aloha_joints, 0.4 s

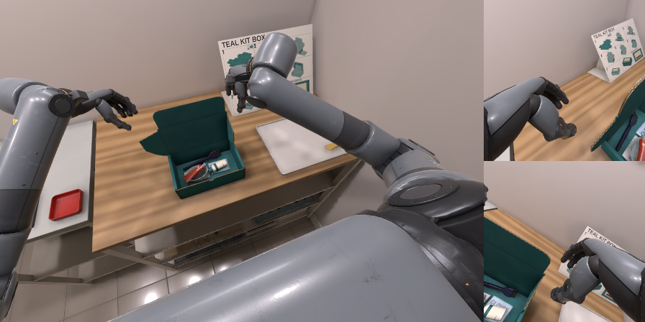R joints 23 51 -24 127 34 -80 54, 568 -184 1104, 9 14 -99, 100 -2 9, 56, tips 17 10 124, 27 84 125, 6 82 124, -16 84 121. L joints 32 38 -20 103 56 -71 28, 637 133 1075, -9 -39 -92, -96 28 -3, 43, tips 17 -17 124, 26 -77 125, 6 -76 125, -15 -77 121. Torso joints 756. Base. Camera 115 -26 1498, 51 -20 -84, -36 -93 0
[0.565, 0.663, -0.354, 1.789, 0.976, -1.234, 0.488, 0.45, 0.017, -0.017, 0.124, 0.026, -0.077, 0.125, 0.006, -0.076, 0.125, -0.015, -0.077, 0.121, 0.409, 0.895, -0.422, 2.220, 0.586, -1.403, 0.947, 0.58, 0.017, 0.010, 0.124, 0.027, 0.084, 0.125, 0.006, 0.082, 0.124, -0.016, 0.084, 0.121, 0.756, 0.000, 0.000, 0.000]

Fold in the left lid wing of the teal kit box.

[0.575, 0.589, -0.296, 1.589, 1.279, -1.215, 0.231, 0.44, 0.017, -0.017, 0.124, 0.027, -0.076, 0.125, 0.006, -0.076, 0.125, -0.015, -0.076, 0.121, 0.573, 0.829, -0.596, 2.193, 0.479, -1.545, 0.991, 0.45, 0.017, 0.017, 0.124, 0.027, 0.076, 0.125, 0.006, 0.075, 0.124, -0.016, 0.075, 0.121, 0.756, 0.000, 0.000, 0.000]
